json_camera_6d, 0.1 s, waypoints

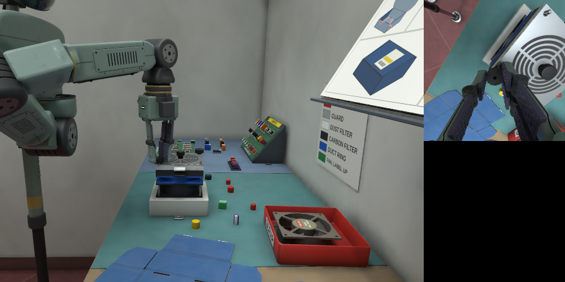R -133 34 826, -3 98 21, 75 -11 65, 23. Base. Camera 366, 3 -98 -21
{"arm": {"position": [-0.133, 0.034, 0.826], "rotation": [-0.655, -0.176, 0.735, 0.755, -0.114, 0.646], "gripper": 0.023}, "base": [0.000, 0.000, 0.000]}

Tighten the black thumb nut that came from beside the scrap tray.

{"arm": {"position": [-0.133, 0.033, 0.826], "rotation": [-0.417, -0.201, 0.887, 0.908, -0.059, 0.414], "gripper": 0.001}, "base": [0.000, 0.000, 0.001]}
